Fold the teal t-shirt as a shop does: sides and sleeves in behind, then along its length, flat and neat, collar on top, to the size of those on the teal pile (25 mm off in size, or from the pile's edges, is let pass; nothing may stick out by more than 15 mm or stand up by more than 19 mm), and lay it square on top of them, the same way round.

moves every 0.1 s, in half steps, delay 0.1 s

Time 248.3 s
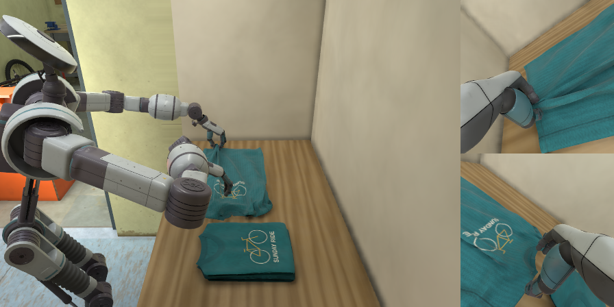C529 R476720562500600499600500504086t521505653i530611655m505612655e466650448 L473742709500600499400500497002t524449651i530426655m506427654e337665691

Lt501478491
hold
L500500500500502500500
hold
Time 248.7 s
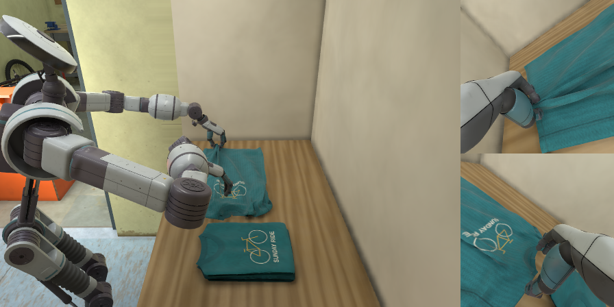C529 R476720562500600500600500504086t521505653i530611655m505612655e466650448 L473742709500600500400500497002t524449651i531426655m506427654e337665691

R498502499
R496508500
R490518502
R486528502
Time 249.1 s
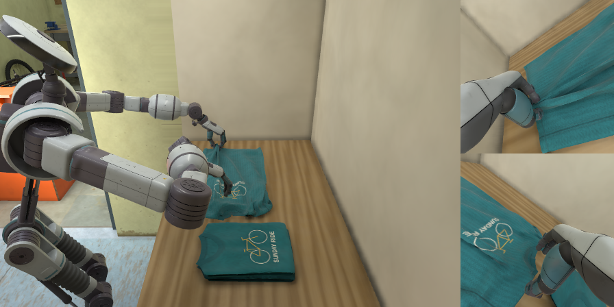C529 R475722562500600500600500504086t521505653i530611655m505612655e465651448 L473742709500600500400500498002t524449651i531426655m506427654e337665691

R483536503500502500500
R483544503e498522510
R483548503e498522510
R486550502502502501500e497524507
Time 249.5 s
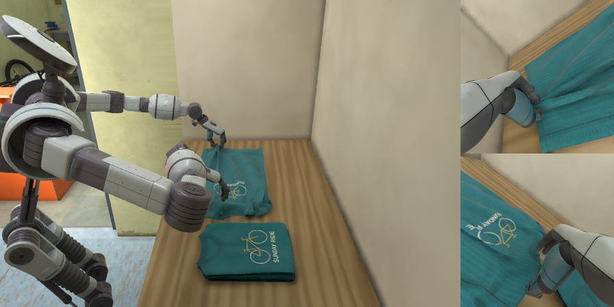C529 R472730563500600499600500503086t521505653i530611655m505612655e465656450 L473742709500600500400500498002t524449651i531426655m506427654e337665691

R489552499e495526506
R496546500e493522506
R497542501e493520506
R498536499e496516505
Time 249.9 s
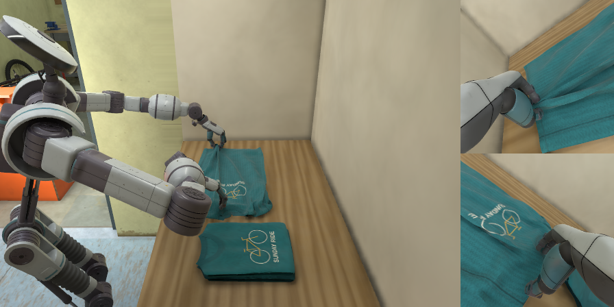C529 R470740563500600500600500502086t521505653i530611655m505612655e464661451 L473742709500600500400500498002t524449651i531426655m506427654e337665691

R496530498
R500516500
hold
Ri499500500m501500500
